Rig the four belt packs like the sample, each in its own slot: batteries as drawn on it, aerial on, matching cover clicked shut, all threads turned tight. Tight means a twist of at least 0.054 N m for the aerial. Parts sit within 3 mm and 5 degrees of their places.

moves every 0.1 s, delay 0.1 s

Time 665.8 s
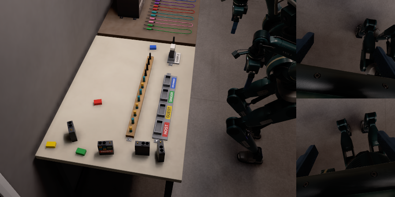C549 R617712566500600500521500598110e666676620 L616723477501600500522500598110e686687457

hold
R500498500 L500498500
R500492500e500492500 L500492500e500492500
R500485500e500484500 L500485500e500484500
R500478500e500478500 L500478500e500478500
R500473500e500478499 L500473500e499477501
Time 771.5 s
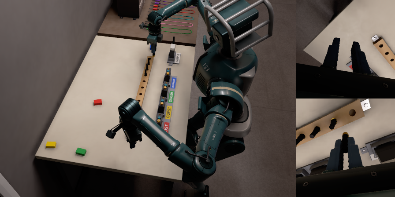C549 R516756566499600500523500597010e574694613 L488740400500600500458500591022e546707358

R532485447499457499500
R533487447500457499500
R531489450500460500500e479483485
R524492461499469500500e482485485
R516494474499479499500e487490489
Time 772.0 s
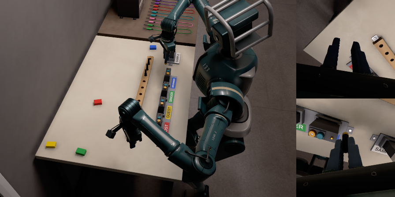C549 R531749541499600501455499589010e565686607 L488740400500600500458500591022e546707358

R508497487499489499500e493496494
hold
hold
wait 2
R499503500
R499506499
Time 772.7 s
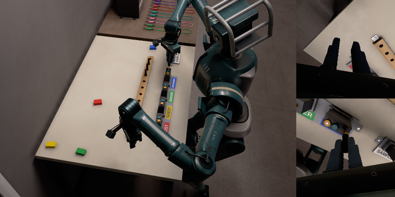C549 R533749537500600500446500584010e563686605 L488740400500600500458500591022e546707358

R500508499
R500508499
R500508500
R500507500500504500500
R501504500500524500500
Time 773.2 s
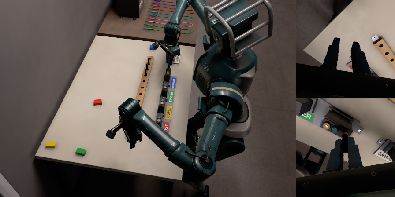C549 R533753537500600500447500585010e562687605 L488740400500600500458500591022e546707358

R500501500501546500500e502492499
R500501500500559500500
R500501500500562500500e503489496
R500501500501562500500
R500501500501562500500
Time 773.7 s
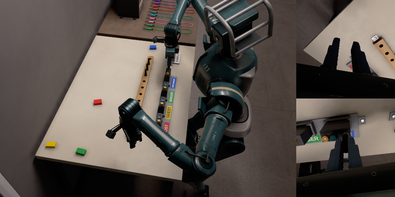C549 R533753537500600500520500598010e563684604 L488740400500600500458500591022e546707358

R500501500501562500500e502489496
R500501500501562500500
R499501500501562500500e503487494
R499501500501562500500
R499501500501563500500e503487493
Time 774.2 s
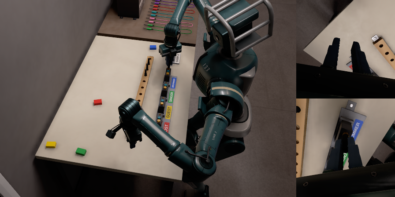C549 R533753537500600500599500516010e564677602 L488740400500600500458500591022e546708358

R499501500501563500500
R500501500501562500500e503485492
R500501501501562500500e501493496
R500501501501562500500
R499501501501562500500e499500499
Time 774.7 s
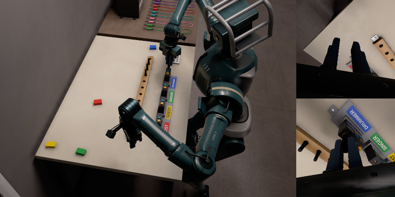C549 R532753537500600500558500418010e566673599 L488740400500600500458500591022e546707358

R499501501501562500500
R500501501501562500500e499502501
R500501501501562500500
R500502501501562500500e499500499
R500501501501562500500e499501500
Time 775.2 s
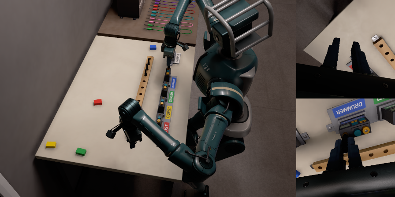C549 R532753537500600500453499412010e566672599 L488740400500600500458500591022e546707358

R500501501501562500500
R500502501501562499500
R500501500501558499500
R501501500501537500500
R501501500500515500500
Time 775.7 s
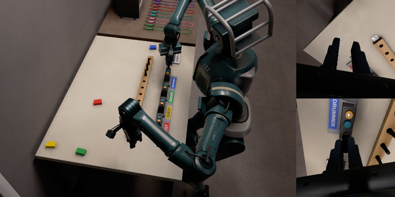C549 R532753537500600500401500489010e566670598 L488740400500600500458500591022e546707358

hold
hold
R500502500500475499510
R500503500500450499500e494511505
R499502500499438500500
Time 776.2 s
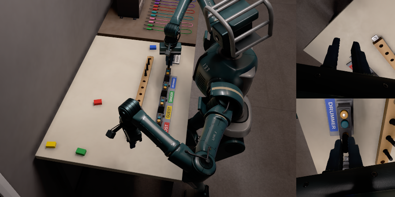C549 R533753537500600500400500491015e566670598 L488740400500600500458500591022e546707358

R500500499499438500500
R500499499500438500500e496512506
R500500500500438500500
R500500500499438500500e497511505
R500500500499438500500
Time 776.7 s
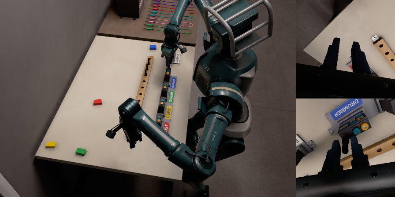C549 R533754537500600500473500404020e564678602 L488740400500600500458500591022e546707358

R500500500499438500500
R500500500500438500500e497510504
R500500500500438500500
R500500500499438500500e499508503
R500500500499438500500
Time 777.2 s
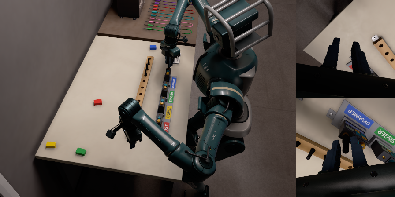C549 R533754537500600500574500433020e562683604 L488740400500600500458500591022e546707358

R500500500499438500500
R500500500500438500500e497509502
R500501500500438500500
R500500500500438500500e497507501
R500500500499438499500
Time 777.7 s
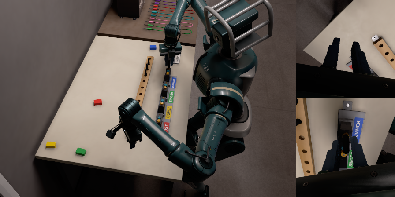C549 R533754537500600500593500537020e561688606 L488740400500600500458500591022e546707358

R500500500499438499500e498507502
R500500500499438500500
R500500500500438500500e498506501
R500500500500446500488
R500500500500487500500
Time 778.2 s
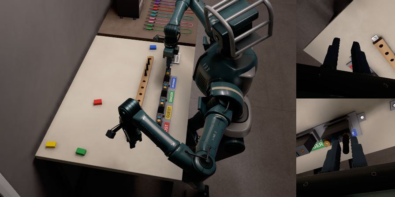C549 R533754537500600500510500600020e560692606 L488740400500600500458500591022e546708358

R500500500500532500500e501495499
R500501500501557500500
R500501500501562500500
R500501500501562500496e503491499
R500501500500562500504
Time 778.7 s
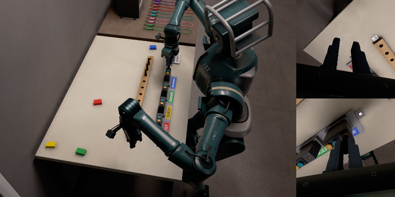C549 R533754537500600500568500573010e561689606 L488740400500600500458500591022e546707358

R500501500501562500500
R500501500501562500500e501490496
R500501500501562500500
R500501500501562500500
R500501500501562500500e502490496
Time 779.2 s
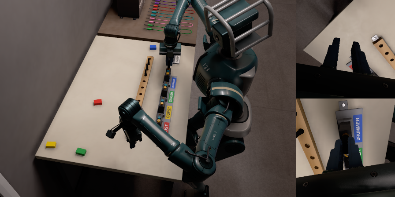C549 R533754537500600500599500483010e562685605 L488740400500600500458500591022e546707358

R500501500501562500500
R500501500501562500500
R499501500501563500500e501489495
R499501500501563500500
R500501500501562500500e503487494
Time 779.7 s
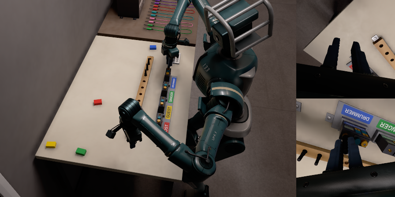C549 R533754537500600500529500404010e563681603 L488740400500600500458500591022e546707358

R500501500501562500500
R500501500501562500500
R500501501501562500500e503486493
R500501501501562500500
R500501500501562500500
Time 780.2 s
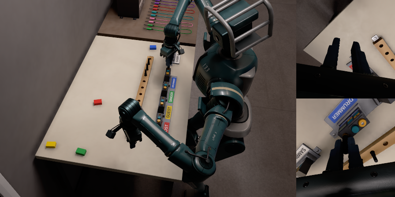C549 R532754537500600500420500440010e565673599 L488740400500600500458500591022e546707358

R500501500501558500500e503486491
R500501500500537500500
R500501500500515499500
hold
hold
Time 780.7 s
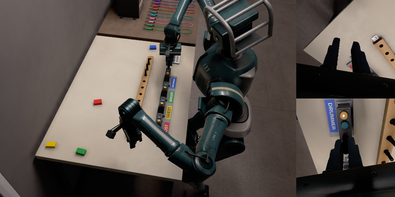C549 R532754537500600500400500502010e566669597 L488740400500600500458500591022e546708358

R501501500500475500510
R501501500500450500500
R500501500499438500500e496513508
R499500500499438500500
R500499500500438500500
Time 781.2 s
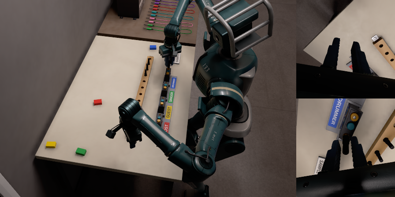C549 R533754537500600500414500450020e565673599 L488740400500600500458500591022e546707358

R500500500500438500500
R500500500500438500500e497511505
R500500500499438500500
R500500500499438500500e498509504
R500500500499438500500
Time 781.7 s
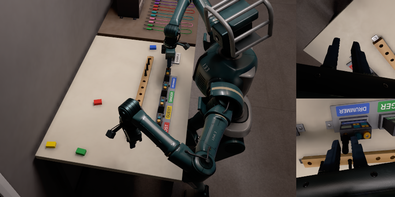C549 R533754537500600500517500402020e563681603 L488740400500600500458500591022e546707358

R500500500500438500500
R500500500500438500500e497510503
R500500500499438500500
R500500500499438500500e499508502
R500500500500438500500
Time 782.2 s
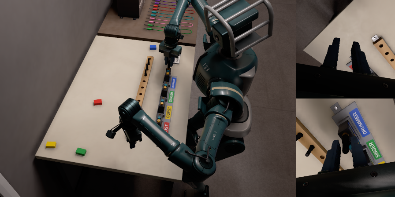C549 R533754537500600500596500471020e562686605 L488740400500600500458500591022e546707358

R500500500500438500500
R500500500499438499500e498508502
R500500500499438499500
R500500500500438500500
R500501500500438500500e497507501
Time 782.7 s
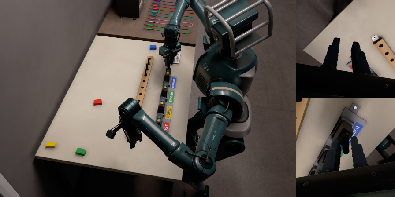C549 R533754537500600500569500573020e561690606 L488740400500600500458500591022e546707358

R500501500499438500500
R500500500499446500487
R500500500500487500500e500500500
R500500500501532500500
R500500500501557500500
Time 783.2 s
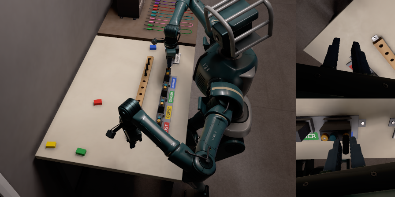C549 R533754537500600500510500600011e560692606 L488740400500600500458500591022e546708358

R500500500500562500500e502491497
R500500500500562500500
R500500500501562500497
R500500500501562500497e501491496
R500500500501562500500
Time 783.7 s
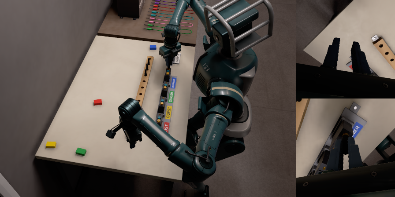C549 R533754537500600500593500537010e561688605 L488740400500600500458500591022e546707358

R500500500501562500500
R500500500501562500500e502491497
R500500501501562500500
R500500500501562500500e503489497
R500500500501562500500
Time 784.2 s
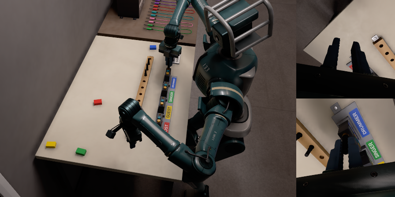C549 R533754537500600500582500442010e562684604 L488740400500600500458500591022e546708358

R500500500501562500500e502488495
R500500500501562500500
R500500500501563500500
R500500500501562500500e503488494
R500500500501562500500
